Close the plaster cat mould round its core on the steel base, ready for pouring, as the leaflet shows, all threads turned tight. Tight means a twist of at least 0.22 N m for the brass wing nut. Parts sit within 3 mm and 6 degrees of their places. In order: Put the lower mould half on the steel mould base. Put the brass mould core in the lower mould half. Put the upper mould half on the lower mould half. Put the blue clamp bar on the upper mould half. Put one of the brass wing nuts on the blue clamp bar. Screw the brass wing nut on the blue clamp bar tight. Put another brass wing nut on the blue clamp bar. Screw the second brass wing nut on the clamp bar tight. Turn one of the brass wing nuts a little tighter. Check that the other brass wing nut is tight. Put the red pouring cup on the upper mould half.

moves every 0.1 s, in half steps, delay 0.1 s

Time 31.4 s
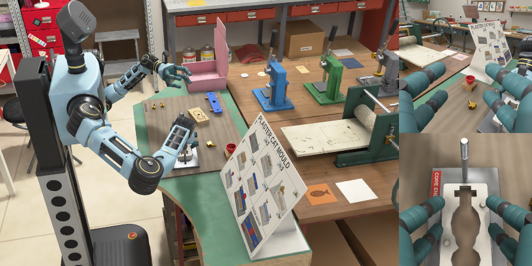C534 R477742594492578562599500513044t519470631i519530631m481534631r481466632e454696488 L479695641571507430430497429042t519529631i519471631m481471631r481529631e378736671

Rt500493500i500507500m500464487r500536487
Rt500487500i500513500m500470491r500530491
Rm500471492r500529492
Rm500473492r500527492
Rm500474493r500526493
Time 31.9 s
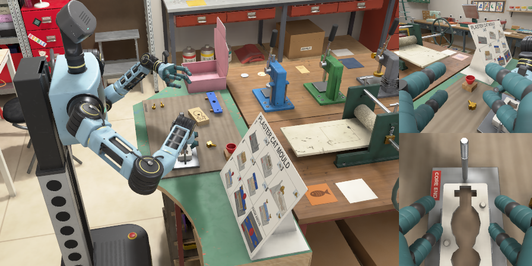C534 R477743594492578562599500513066t519458631i519541631m481534631r481466632e454696488 L479695641571507430430497429042t519529631i519471631m481471631r481529631e378736671

Rm500476494r500524493
Rm500477494r500523494
Rm500479495r500521494
Rm500481495r500519495
Rm500482496r500518496
Rm500484496r500516496
Rm500485497r500515497
Rm500487498r500513498
Rm500488498r500512498
Rm500490499r500510499
Rm500491499r500508499
Rm500493499r500507499
Rm500494500r500505500
Rm500496500r500504500
Rm500497500r500503500
Rm500499500r500501500
Rm500500501r500500501
Rm500501500r500499500
Rm500502500r500498500
Rm500503500r500497500
Rm500505500r500495500
Rm500505500r500495500
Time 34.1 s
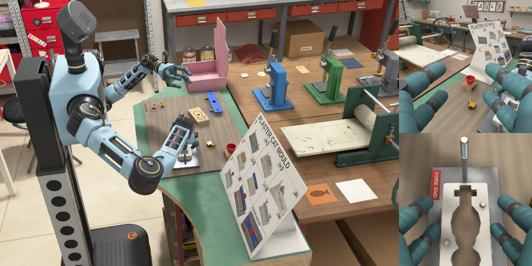C534 R477743594492578562599500513069t519457631i519543631m481538631r481462631e454696488 L479695641571507430430497429042t519529631i519471631m481471631r481529631e378736671

hold
R499496498t500506500i500494500m500494500r500506500 L502502496501500502500
R501474494500502500500t500513500i500488500m500489500r500511500 L526512482507494507500
R507448488500506500500t500512500i500488500m500489500r500512500 L556526464517488518500
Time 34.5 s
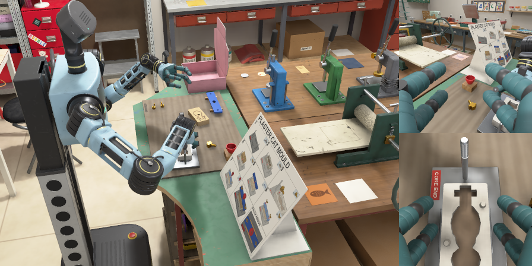C534 R477743594492578562599500513067t519459631i519542631m481541631r481459631e454696488 L479695641571507430430497429042t519529631i519471631m481471631r481529631e378736671

R522414465498520501500t500512500i500488500m500488500r500512500 L587550440526482528500e582486521
R539392440497536499500t500512500i500488500m500502499r500498499 L606570425535476537500e609486507
R557388410497554499500t500511500i500488500 L607586412539472543500e622486484
R570396389497568499500t500505498i500490497m500487497r500513497 L600594405540470548500e628486461
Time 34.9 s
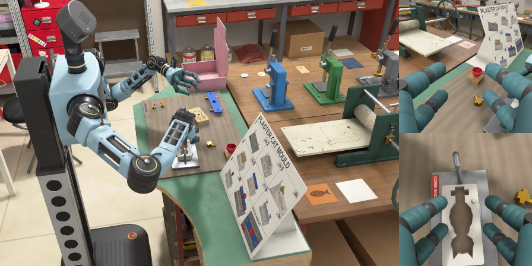C534 R480732590497579561600500504036t519475631i519527631m481529631r481471631e453691485 L490702634574523436435496424042t519529631i519471631m481471631r481529631e388734674

R576420378497576502500t500503500i500496500m500494500r500506500 L581600403541468552500e623484442
R581446374497578502500i500498500m500489500r500511500 L565600400539468553500e618480431
R583472373497580502500t500506499i500491498m500492499r500508499 L543600400537468554500e612466440
R585486373496580501500t500517493i500475489m500476491r500524491 L527598401535468554500e608454455
